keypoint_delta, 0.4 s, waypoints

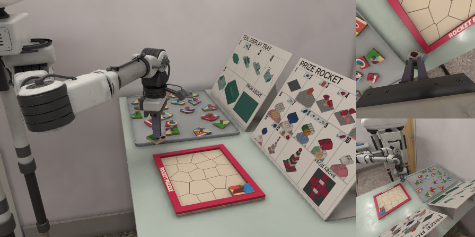R -75 452 920, -1 100 1, -16 1 -99, 11. Base. Camera 526, -1 41 91, 100 2 0

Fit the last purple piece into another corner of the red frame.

R544501384487500488511500511 B500500500
